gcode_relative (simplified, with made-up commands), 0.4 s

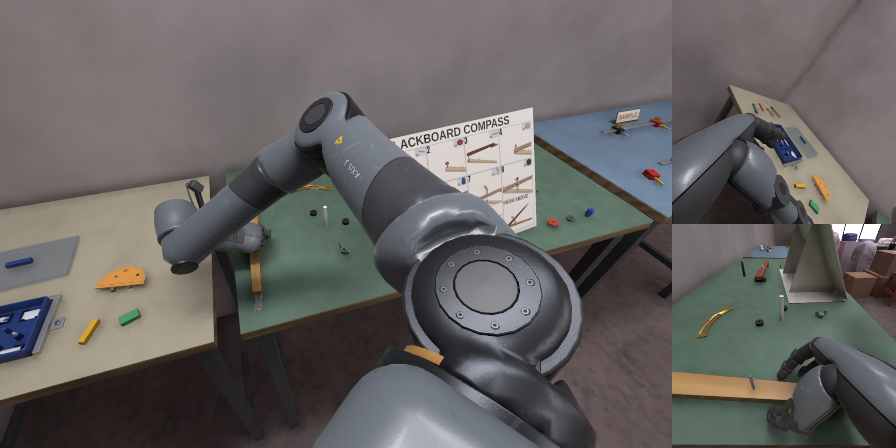R 599 -361 15, 42 -36 -83, -78 -61 -13, 22, tips 17 21 124, 26 75 125, 6 44 67, -13 42 58. L 447 153 197, 53 -80 -29, -82 -57 7, 96, tips 17 13 122, 29 -106 123, 6 -107 125, -18 -107 121. Base. Head -52 43. Camera 100 -64 578, 45 -57 -69, -79 -62 0

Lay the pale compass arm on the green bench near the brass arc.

T1 G91 G1 X-0.6 Y-0.2 Z4.8 A0.0 B0.0 C0.0 S22.7
T1 M100 (thumb) -0.1 1.1 0.1
T1 M100 (index) -0.5 -3.3 0.0
T1 M100 (middle) 0.0 -1.0 5.6
T1 M100 (ring) 0.4 -1.7 9.1
